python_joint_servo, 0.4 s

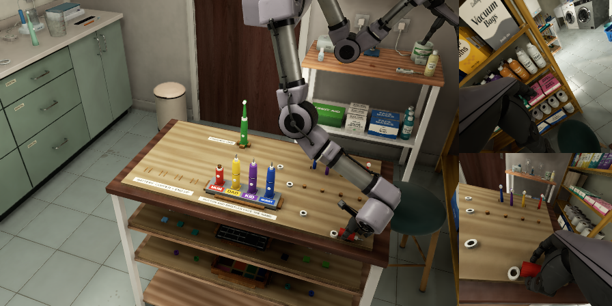R joints 13 16 52 52 -82 -84, 336 -315 38, -35 4 -93, 33 94 -9, 14, tips 15 26 124, 22 66 126, 5 43 74, -11 40 66, -27 38 59. L joints 24 2 120 2 -107 1, 520 278 461, 0 0 -100, -100 0 0, 96, tips 15 12 123, 26 -105 124, 5 -106 125, -16 -106 122, -40 -102 103. Torso joints 781. Base. Camera 287 -1252 953, -28 77 -58, 94 35 0
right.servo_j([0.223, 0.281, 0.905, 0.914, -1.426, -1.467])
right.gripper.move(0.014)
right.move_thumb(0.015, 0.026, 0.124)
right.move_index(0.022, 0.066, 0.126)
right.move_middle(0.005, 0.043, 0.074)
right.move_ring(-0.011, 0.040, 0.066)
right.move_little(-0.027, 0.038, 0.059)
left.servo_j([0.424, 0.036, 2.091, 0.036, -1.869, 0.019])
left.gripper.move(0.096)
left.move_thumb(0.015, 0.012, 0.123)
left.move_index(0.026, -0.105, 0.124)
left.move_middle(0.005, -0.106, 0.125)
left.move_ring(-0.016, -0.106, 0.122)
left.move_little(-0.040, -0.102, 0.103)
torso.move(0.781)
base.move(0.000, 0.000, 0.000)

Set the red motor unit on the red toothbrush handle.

right.servo_j([0.238, 0.277, 0.865, 0.911, -1.409, -1.490])
right.gripper.move(0.000)
right.move_thumb(0.017, 0.051, 0.116)
right.move_index(0.020, 0.042, 0.116)
right.move_middle(0.005, 0.043, 0.071)
right.move_ring(-0.011, 0.040, 0.063)
right.move_little(-0.027, 0.038, 0.056)
left.servo_j([0.424, 0.036, 2.091, 0.037, -1.869, 0.019])
